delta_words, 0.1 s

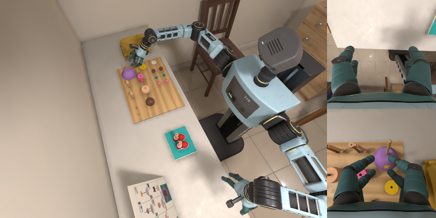R -223 823 784, -60 77 -24, -36 1 93, 27, tips 19 -22 131, 19 22 131, -19 22 131, -19 -22 131. L 283 734 -7, 0 100 0, -39 0 92, 112, tips 19 66 131, 19 -66 131, -19 -66 131, -19 66 131. Base. Camera 945, -2 89 46, 100 2 0

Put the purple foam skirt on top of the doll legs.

R left 15 down 7 away 16 tipaway 0i500500500m500500500r500500500 L tipaway 0 B500500500
